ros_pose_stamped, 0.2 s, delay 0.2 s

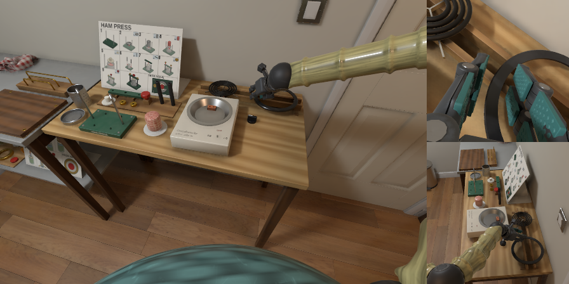R 854 -268 911, 70 7 -71, 8 -100 -2, 34. Camera 130 -8 1401, 68 -6 -73, -9 -100 0
pose: {position: {x: 0.8541, y: -0.2678, z: 0.9112}, orientation: {x: -0.924, y: -0.033, z: -0.381, w: 0.023}}
gripper: {position: 0.0340}

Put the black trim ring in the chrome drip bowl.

pose: {position: {x: 0.8538, y: -0.2681, z: 0.9089}, orientation: {x: -0.923, y: -0.033, z: -0.382, w: 0.024}}
